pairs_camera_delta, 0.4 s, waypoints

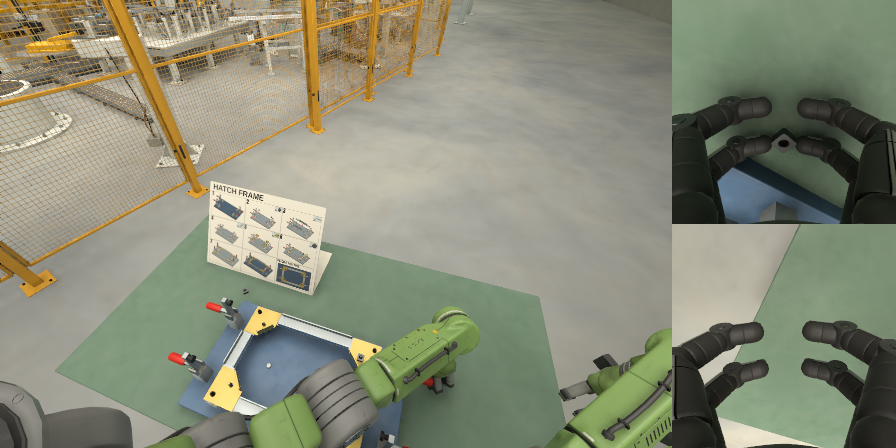R 528 382 584, 0 71 70, -98 14 -14, 29, tips 18 -23 131, 18 22 130, -18 23 130, -18 -22 130. L 251 401 755, 0 71 70, 33 66 -67, 19, tips 18 17 130, 18 -18 130, -18 -18 130, -18 18 130. Base. Camera 1673, 0 -71 -70

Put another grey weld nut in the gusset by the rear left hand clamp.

R: position x=+0 y=+0 z=+0 grip=-1 thumb thumb_x=+0 thumb_y=+0 thumb_z=+0 index index_x=+0 index_y=+1 index_z=+0 middle middle_x=+0 middle_y=-1 middle_z=+0 ring ring_x=+0 ring_y=+0 ring_z=+0 | L: position x=+1 y=-3 z=-1 grip=-6 thumb thumb_x=+0 thumb_y=-1 thumb_z=-1 index index_x=+0 index_y=+4 index_z=-1 middle middle_x=+0 middle_y=+5 middle_z=-1 ring ring_x=+0 ring_y=-4 ring_z=-1 | base forward=+0 left=+0 turn_left=+0.0
